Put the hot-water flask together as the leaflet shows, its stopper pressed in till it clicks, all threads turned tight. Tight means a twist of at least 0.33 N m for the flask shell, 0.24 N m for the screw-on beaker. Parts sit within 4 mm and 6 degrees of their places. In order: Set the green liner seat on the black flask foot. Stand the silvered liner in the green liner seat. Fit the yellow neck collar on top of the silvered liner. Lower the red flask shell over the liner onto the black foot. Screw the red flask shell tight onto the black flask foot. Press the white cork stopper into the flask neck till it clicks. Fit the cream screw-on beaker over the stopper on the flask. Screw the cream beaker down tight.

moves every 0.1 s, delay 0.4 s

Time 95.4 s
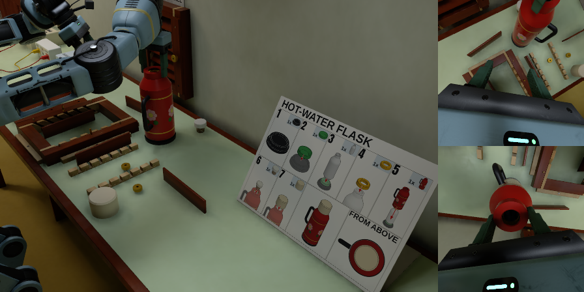C532 R448627549501600497411502545063e430591476 L404621560550587500501500400070e333610611

R500504500499554500500
R500504501499555500500
R500504501499555500500
R500504500499554500500
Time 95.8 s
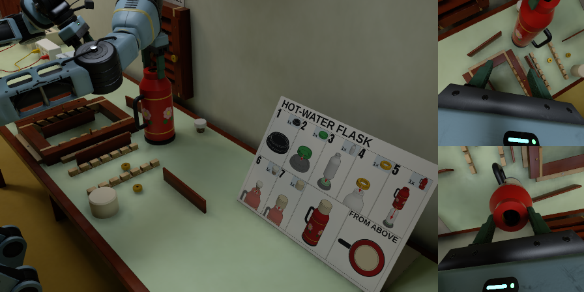C532 R448627548501600498439502579062e430591476 L404620560550586500501500400070e333610611

R500505500499554500500
R501505500499555500500
R501504500499555500500
R501504500499555500500
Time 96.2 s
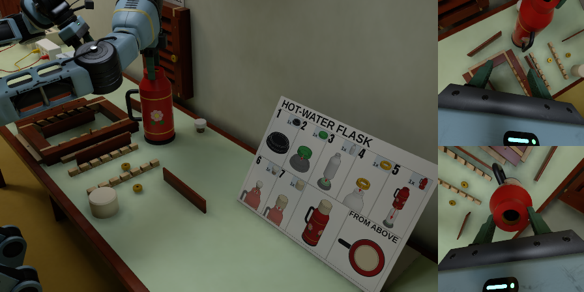C532 R448627548501600498515502599062e430592476 L404621560550586500501500400070e333610611

R501505500499555500500
R501505500499556500500
R502504500499555500500
R502504500499555500500e500496500
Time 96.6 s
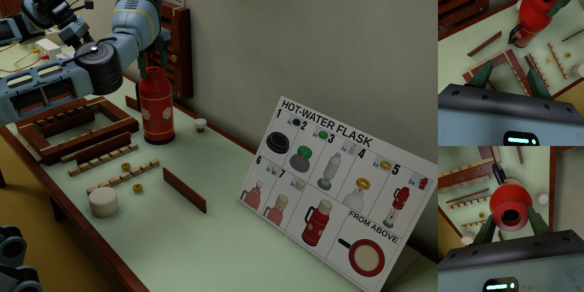C532 R447627548501600498581500559062e431592476 L404621560550586500501500400070e333610611

R502504500499555500500e500495500
R502504500499555500500e499498498
R502504500499555500500
R502504500499555500500
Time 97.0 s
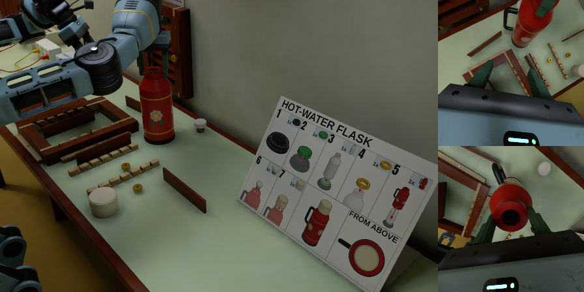C532 R447627548501600498598498482062e431592476 L404620560550586500501500400070e333610611

R500504499499554500500
R500504499499554500500
R501504499499554500500
R501504499499554500500
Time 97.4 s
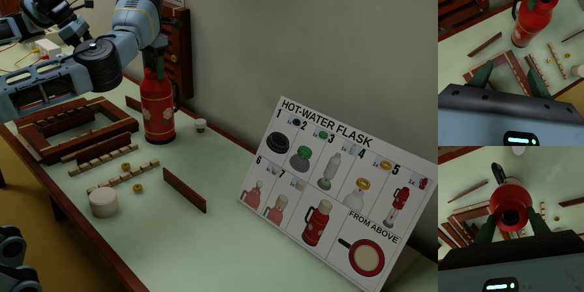C532 R448627549501600497555497416062e430590476 L404620560550586500501500400070e332609611

R501504499499555500500
R500504499499554500500
R500504499499555500500
R500504499499553500500
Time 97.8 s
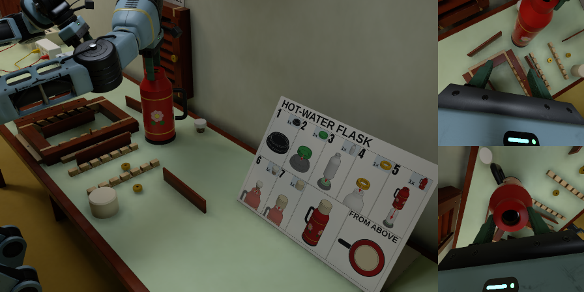C532 R448628549501600498478498402062e430590476 L404621560550586500501500400070e332610611

R500504499499545500500
R500504499499535500500
R500504499499521500500
hold
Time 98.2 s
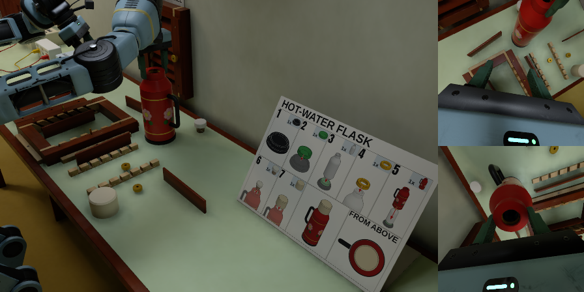C532 R448628549502600498414500448061e431591475 L404621560550586500501500400070e332610611

hold
hold
R500501500
R500499500499500500516
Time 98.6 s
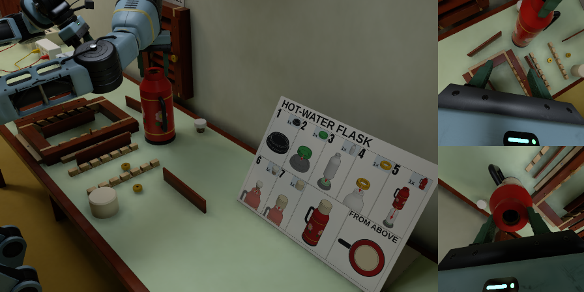C532 R448628549502600498401501488061e431591475 L404621560550586500501500400070e332610611

hold
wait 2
R500499500500498500500
R500499500500486501500
R500500500500472501500
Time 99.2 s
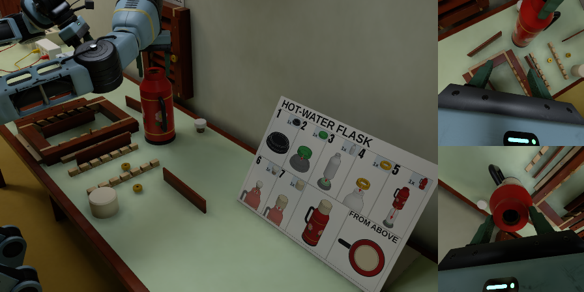C532 R448628549502600497401501488077e430591475 L404621560550587500501500400070e332610611

R500500500500458500500
R500500500500449500500
R500500499500445500500
R500500500500444500500
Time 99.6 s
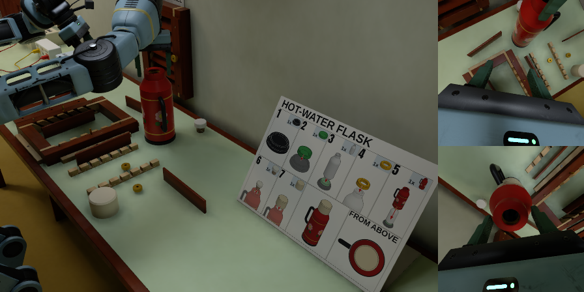C532 R448627548501600497402501480077e430590476 L404620560550586500501500400070e332610611

R500500500501444500500
R500500500501444500500
R500500500500444500500
R500500500500444500500
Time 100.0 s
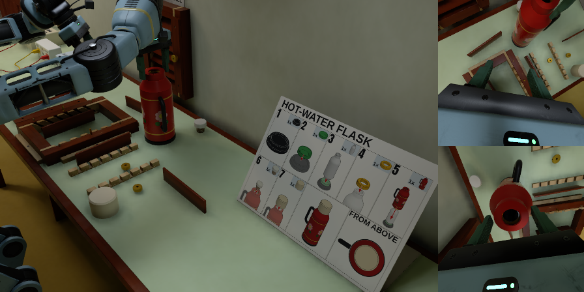C532 R448627548501600497438498421077e430590476 L404621560550586500501500400070e332610611

R500500500500444500500
R500500500500444500500
R500501500500444500500
R500500500500444501500
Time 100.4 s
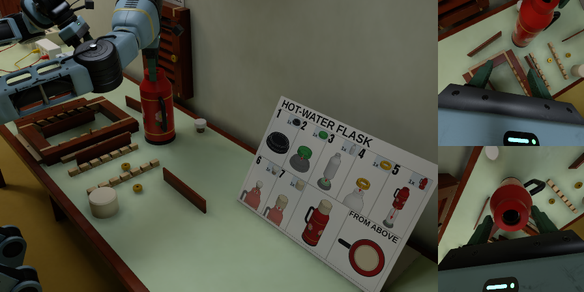C532 R448627548502600497517497402077e430590475 L404621560550587500501500400070e332610611

R500500500500444501500
R500500500500444500500
R500500500501444500500
R500500500500444500500
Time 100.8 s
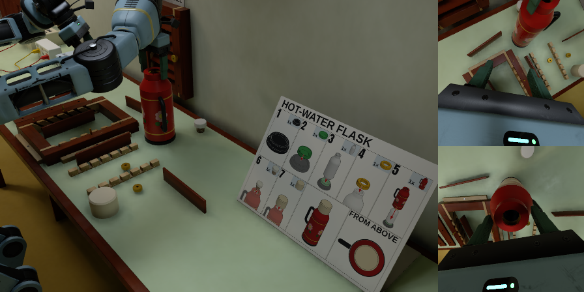C532 R448627548502600497584497447077e430590475 L404621560550587500501500400070e332610611

R500500500500444500500
R500500500500446500500
R501500500500453501500
R500500500500463501500
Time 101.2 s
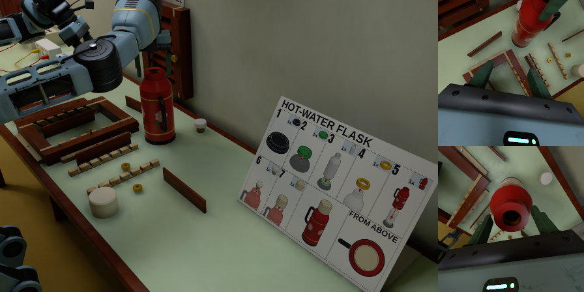C532 R448627548501600497596499527077e430590475 L404621560550587500501500400070e332610611

R500500500500479500500
hold
hold
R500500500500500500470
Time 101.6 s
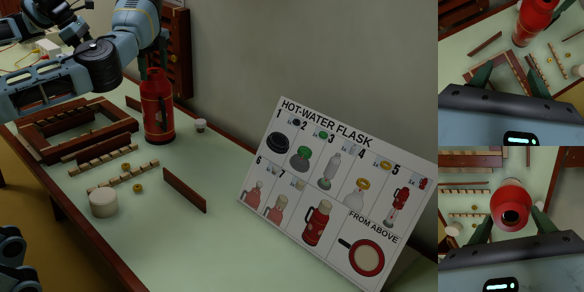C532 R448627548501600497550502586077e430590476 L404621560550586500501500400070e332610611

hold
hold
hold
hold
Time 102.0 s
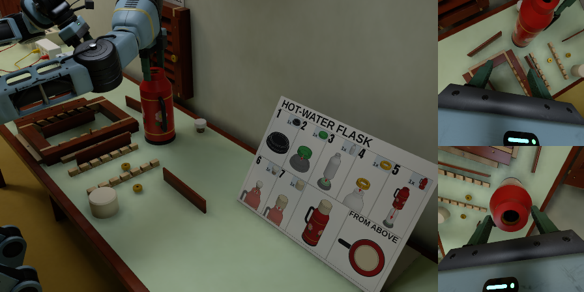C532 R448627548502600497533502594077e430590476 L404621560550587500501500400070e332610611

hold
R500502500500508500500
R500505500500521500500
R500508500500531500500
R500510500500537500500
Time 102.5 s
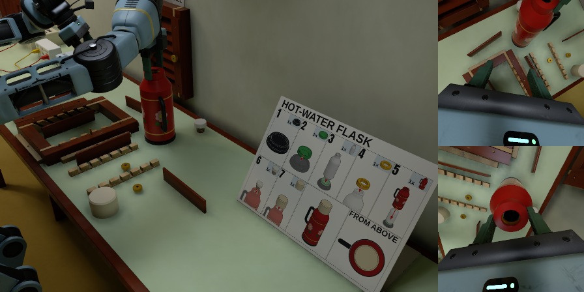C532 R448627548502600497533502594062e430590475 L404621560550586500501500400070e332610611

R501512500499539500500
R501513500499540501500
R501515499499541500500
R501515499499541500500
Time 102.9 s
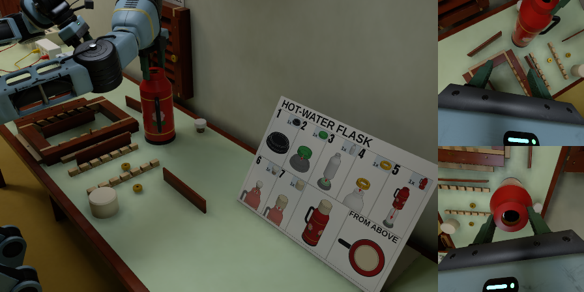C532 R448628548502600498557501582062e431591475 L404620560550586500501500400070e332610611

R501516499499540501500
R501516499499540501500
R500516499499540501500
R500517499499540501500
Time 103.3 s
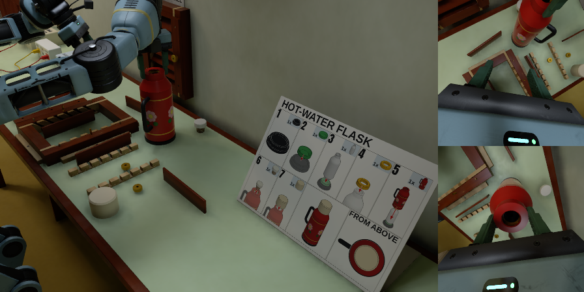C532 R448628548502600498593499538061e431591475 L404620560550586500501500400070e332610611

R500517499499540501500
R500516499499540501500
R500516499499540501500
R500516499499540501500
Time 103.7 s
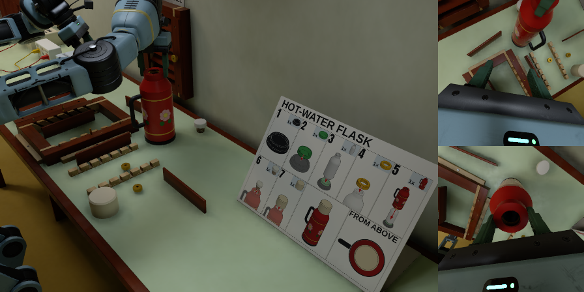C532 R448628548502600498598498480061e431591475 L404621560550586500501500400070e332610611

R500517499499540501500
R500517500499540502500
R500516500499540502500
R500516500499538501500
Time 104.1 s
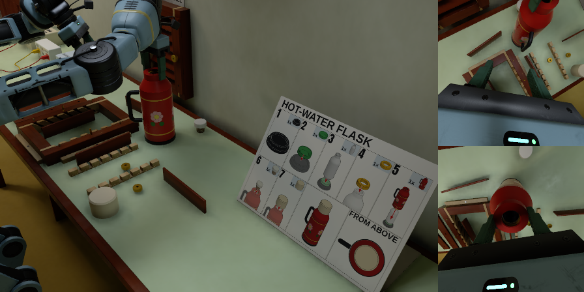C532 R448628548502600498570497429061e431591475 L404621560550586500501500400070e332610611

R500517500499536501500
R500517500499529501500
R500516500499520501500
R500516500499515501500
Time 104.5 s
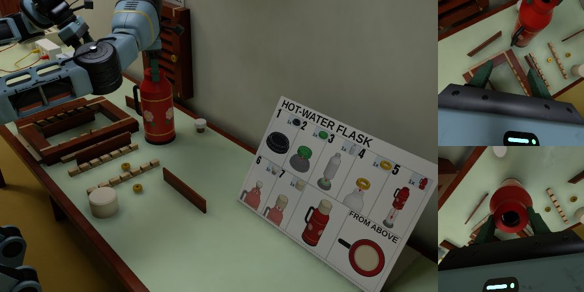C532 R448629548502600498519498402061e431592475 L404620560550586500501500400070e332610611

R500517500499514501500
R500517500499514501500
R500516500499514501500
R500516500499514501500
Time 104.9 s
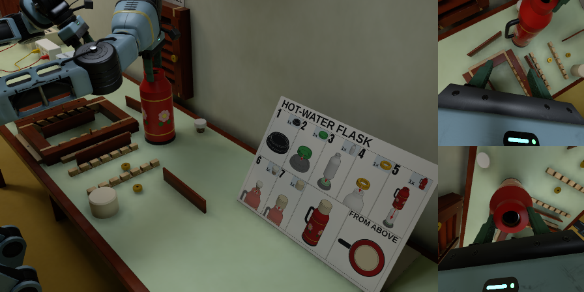C532 R448629548502600498477498403061e431592475 L404620560550586500501500400070e332610611

R500517500499514501500
R500517500499514501500
R500516500499514501500
R500516500499514501500
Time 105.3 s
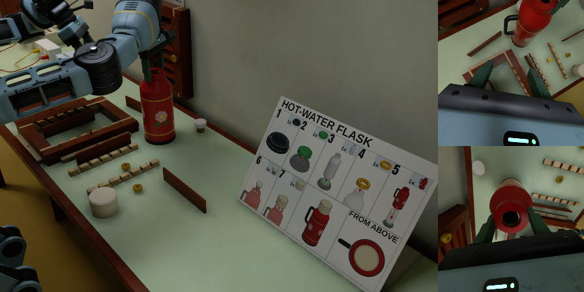C532 R448629548502600498458499409061e431592475 L404620560550586500501500400070e332610611

R500517500499514501500
R500517500499514501500
R500516500499514501500
R500516500499514501500
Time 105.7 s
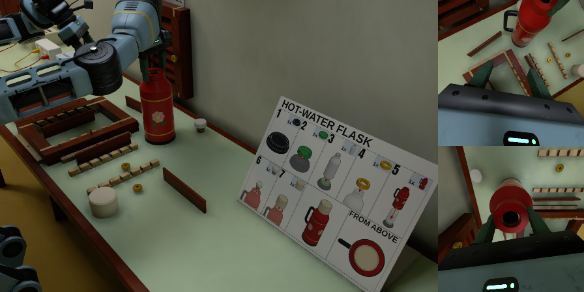C532 R448629548502600498440499420061e431592475 L404620560550586500501500400070e332610611

R500517500499514501500
R500517500499514501500
R500516500499514501500
R501516500499514501500
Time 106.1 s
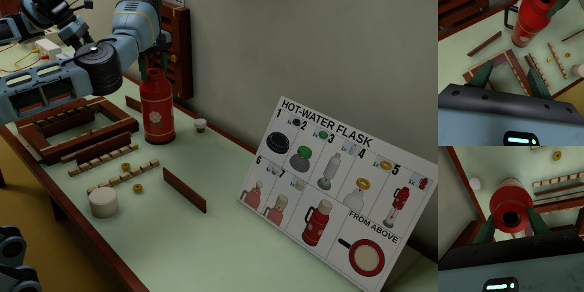C532 R448629548502600498425500434061e431592475 L404620560550586501501500400070e332610611

R501516500499514501500
R500517500499512501500
R500517500499509501500
R502501501500500500500
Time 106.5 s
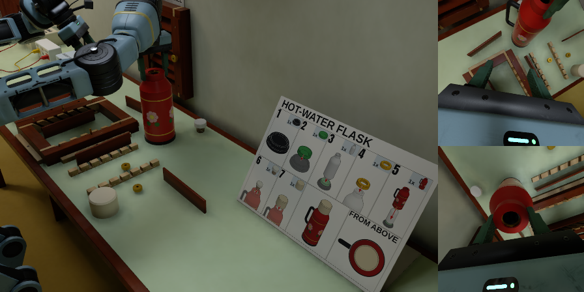C532 R448629548502600498414501450061e431592475 L404620560550586501501500400070e332610611

hold
hold
hold
hold
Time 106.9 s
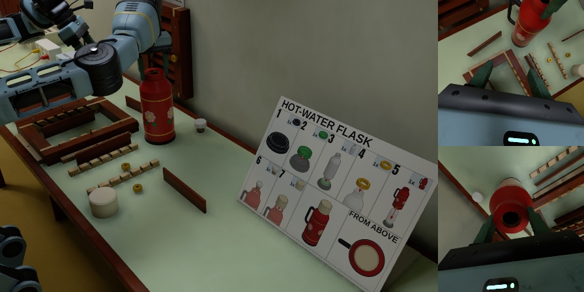C532 R448629548502600498407501463061e431592475 L404620560550586501501500400070e332610611

R500501500500500500525
hold
hold
hold
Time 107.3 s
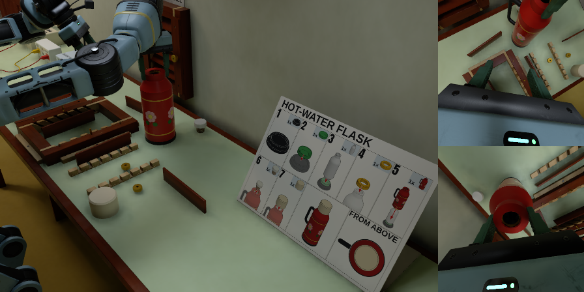C532 R448629548502600498408501461061e431592475 L404620560550586500501500400070e332610611

hold
hold
R500488500
R501476500500499500500
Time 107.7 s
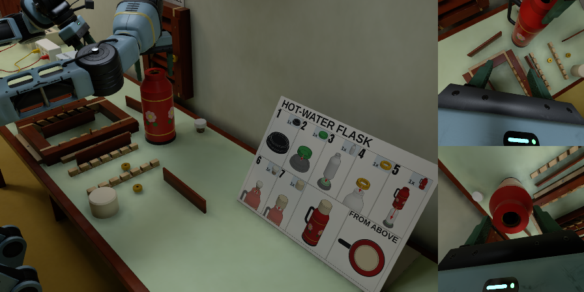C532 R448629548502600498408501461086e431592475 L404620560550586500501500400070e332610611

R506472498501496499500
R513479494502492497500
R524491489504482494500
R531503487506471491493
R534512488507463489500
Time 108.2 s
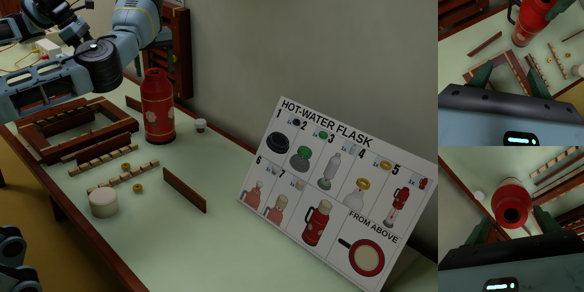C532 R448624548502600498408501460086e430589476 L404620560550586500501500400070e332610611

R533516491507458488490
R529518494506455487500
R527517496505454486493
R525518498504454485500
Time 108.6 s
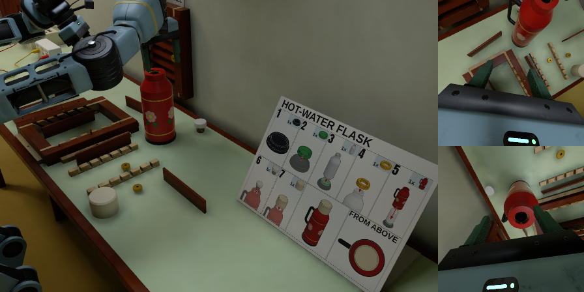C532 R457620545509599505422510438083e433587470 L404620560550586500501500400070e332610611

R524519500503454484500
R522521502503454482500
R520522503504455481500
R517525506504456480500
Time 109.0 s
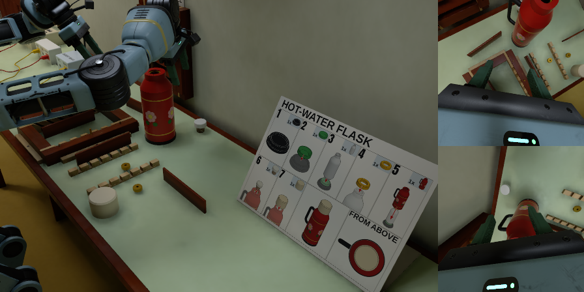C532 R470627542517596522479525406066e438594458 L404620560550586500501500400070e332610611

R514526509505457480500
R508529512506458480500
R503531514507461481500
R499533515507464483500
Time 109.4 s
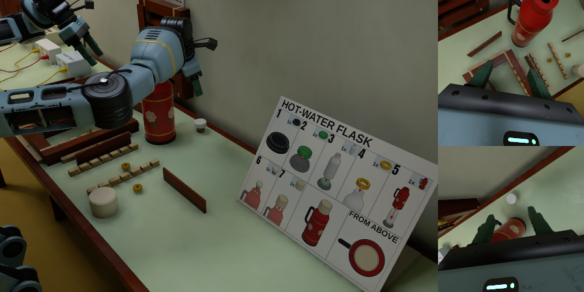C532 R480636543517590539549526417066e440602451 L404621560550586500501500400070e332610611

R496534516507469486500
R496530514504480491500
R498524509502491495500
R500513505501497498500
